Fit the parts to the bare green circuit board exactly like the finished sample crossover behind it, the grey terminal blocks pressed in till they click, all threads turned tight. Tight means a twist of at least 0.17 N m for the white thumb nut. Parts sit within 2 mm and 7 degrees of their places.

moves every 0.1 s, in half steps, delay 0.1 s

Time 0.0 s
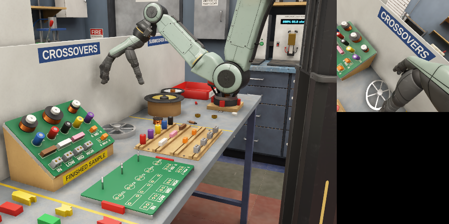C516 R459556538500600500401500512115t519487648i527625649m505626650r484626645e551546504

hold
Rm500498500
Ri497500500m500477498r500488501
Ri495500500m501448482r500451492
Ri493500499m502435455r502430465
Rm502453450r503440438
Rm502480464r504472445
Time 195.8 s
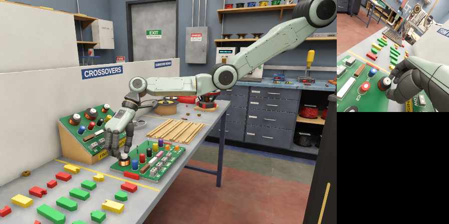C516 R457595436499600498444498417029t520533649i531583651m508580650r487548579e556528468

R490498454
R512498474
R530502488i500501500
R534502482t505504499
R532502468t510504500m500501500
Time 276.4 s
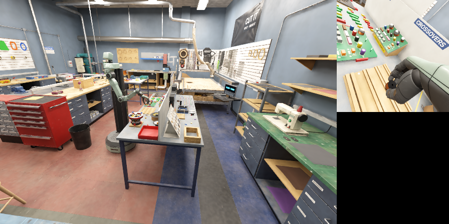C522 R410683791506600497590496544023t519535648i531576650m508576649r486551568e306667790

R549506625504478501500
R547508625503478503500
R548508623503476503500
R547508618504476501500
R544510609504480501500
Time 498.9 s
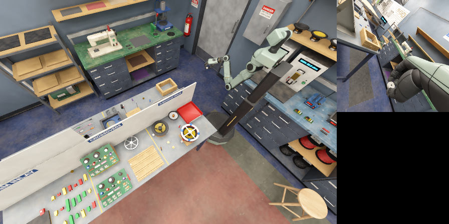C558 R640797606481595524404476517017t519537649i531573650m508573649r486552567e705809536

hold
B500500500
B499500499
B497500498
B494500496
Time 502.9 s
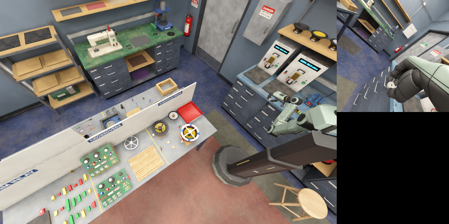C558 R803797472509595529461476589016t519538648i531573649m508573649r486552567e780809379

B432504444
B432504444
B433504445
B433504445
B433504446
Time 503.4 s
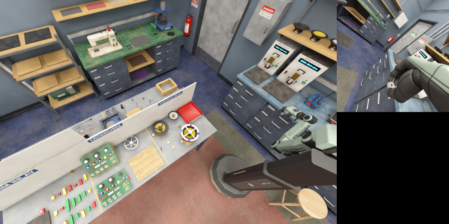C558 R816797425516595527482476595016t519538648i531573649m508573649r486552567e774809338

B434504447
B435504447
B436504449
B436503450
B437503451
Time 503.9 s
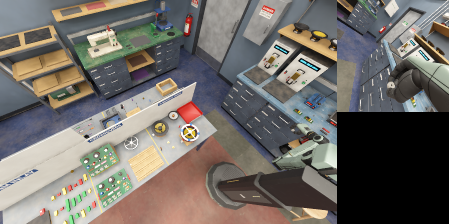C558 R820797376521595523503476597016t519538648i531573649m508573649r486552567e759809301

B438503451
B439503452
B441503453
B442503454
B444502456
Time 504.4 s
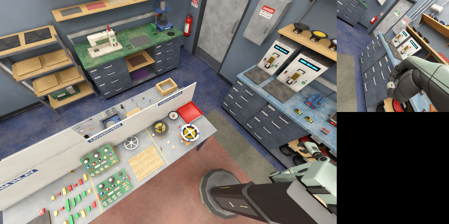C558 R813797332525595518522476595016t519538648i531573649m508573649r486552567e739809271

B446502458
B447502458
B448502459
B451502461
B453502463
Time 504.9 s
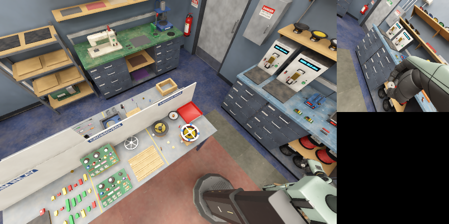C558 R799797295528595513538476589016t519538648i531573649m508573649r486552567e716809247

Rt502510498i498494499m500496499 B455501465
B457501466
B459501466
B461501468
Rt501510497 B463501471
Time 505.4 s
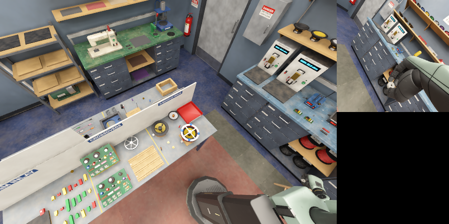C558 R784797267530595509551476583017t519538649i530574650m508573650r486552567e694809232

B466501473
Rt501511497 B468501475
B471501477
Ri499493497 B474500479
R501500502 B476500482
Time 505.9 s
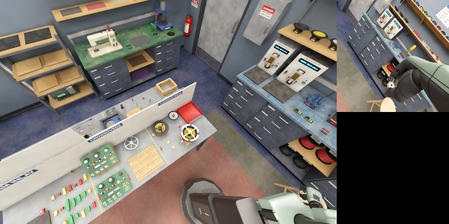C558 R769797247530595506560476577017t520538649i530574650m508573650r486552567e676809222

Rm500495498 B478500482
R499500503t500512497 B481500483
B484500486
B487500488
B490500490
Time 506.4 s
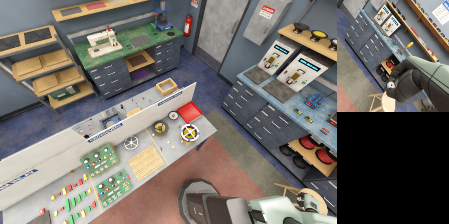C558 R759797237531595504564476573016t519538649i530573649m508573649r486552567e665809217

B492500492
B495500494
hold
hold
hold
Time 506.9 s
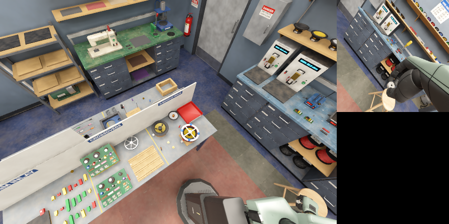C558 R756797233531595503566476572016t519538649i530573649m508573649r486552567e661809216

B499500501
B494500506
B487500513
B480500522
B473499530
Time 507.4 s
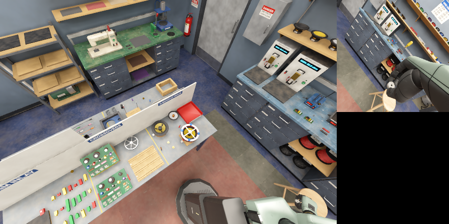C558 R754798235530595503565477572016t519538649i530573649m508573649r486552567e659809216

R497498502 B466499538
B459498542
B454498547
B449497552
R497498499 B446497556
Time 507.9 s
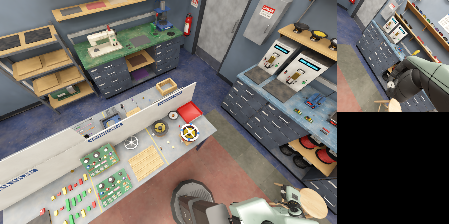C558 R730797251530595508554477581016t519538649i530573649m508573649r486552567e639809219

B442497558
B439496560
B438496563
R497498499 B438496562
B438496561
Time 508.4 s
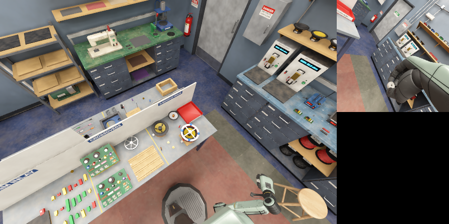C558 R687797270527595514534477591016t519538649i530573649m508573649r486552567e607809218

B438496561
B440496559
B444496555
B448497551
B452497545
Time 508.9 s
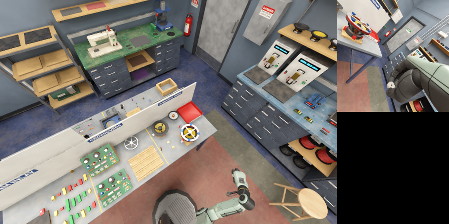C558 R640797278523595520512477597016t519538649i530573649m508573649r486552567e574809209

R504502500 B457498541
B464498535
B470498530
R504502502 B476499523
B483499514
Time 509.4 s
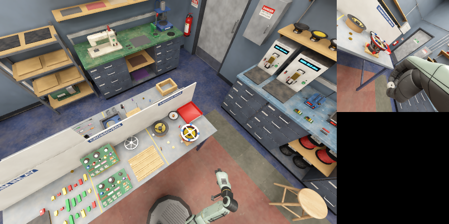C558 R611797277520595524497476597016t519538649i530573649m508573649r486552567e554809198

R504500500 B492499508
hold
hold
hold
hold
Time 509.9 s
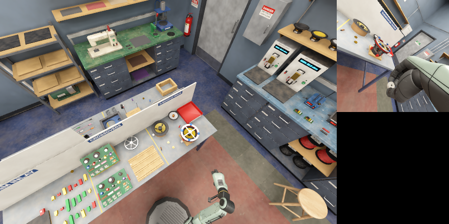C558 R604797276519595524494477597016t519538649i530573649m508573649r486552567e551809195

hold
R499500498
hold
hold
Rt500512497i500494499
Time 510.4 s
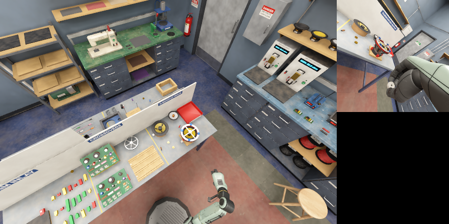C558 R603797276519595524494477597016t519538649i530573649m508573649r486552567e551809195

hold
R495500499500498500500 B500500500
R484502500500496500500t500508498i499495499m500497499
R463506504497490499500
R435508504497482499500
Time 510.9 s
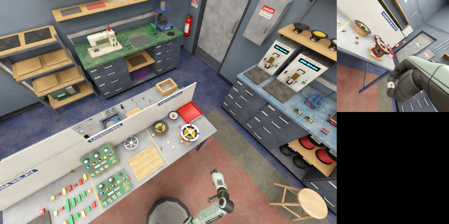C558 R602798276519595524492477597016t518538649i531573650m508573650r486552567e550809195

R409512503496476500500
R388514504495470499500
R376516507495464499500t501509497i499495498m500495498
R371518507493462500500t501510497i499494498
R369518507493464500500t501512497m500494498
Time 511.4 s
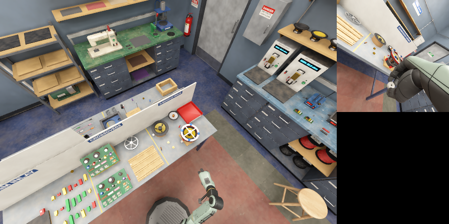C558 R579800277515596524472481594017t518538649i531573650m508573650r486552567e541811192

R369518507494464501500t501512497
R369516507494462501500
R369516507494462501500
R370516508494462501500
R370518508494464501500
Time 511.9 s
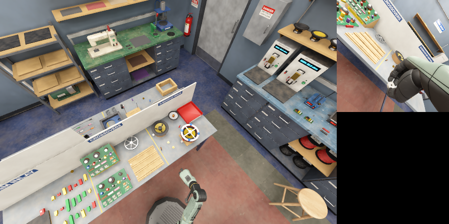C558 R539806279508597522438488578016t518538648i531573650m508573650r486552567e533812189

R370518508496464500500
R368516509496462500500
R368516509494462501500
R367518508494464501500
R368516509494464501500
